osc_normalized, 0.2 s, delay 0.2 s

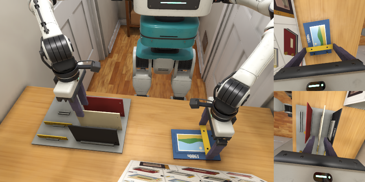R 531 -312 142, 0 0 -100, 100 -3 0, 40. L 573 139 53, 0 0 -100, -100 -4 0, 119. Base. Camera 902 -75 686, -65 -7 -76, -8 100 -2

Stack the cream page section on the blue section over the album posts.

[0.001, 0.002, -0.073, 0.000, 0.000, 0.000, 0.37, -0.002, 0.064, -0.017, 0.000, 0.000, 0.000, -0.73, 0.000, 0.000, 0.000]
